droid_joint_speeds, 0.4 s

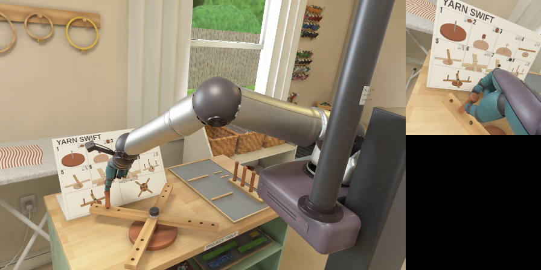R joints -84 76 -47 73 26 20 68, 479 519 948, 5 25 -97, 99 -15 1, 2, tips 16 36 125, 17 61 125, 6 45 62, -10 43 56, -22 42 51. Torso joints 839. Camera -418 611 1479, 85 -40 -35, -40 -91 9

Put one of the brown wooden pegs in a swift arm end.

[0.00, 0.04, 0.01, 0.00, 0.01, -0.04, 0.02, 1.00, 0.000, 0.000, 0.000, 0.000, 0.000, 0.000, 0.000, 0.000, 0.000, 0.000, 0.000, 0.000, 0.000, 0.000, 0.000, 0.000]
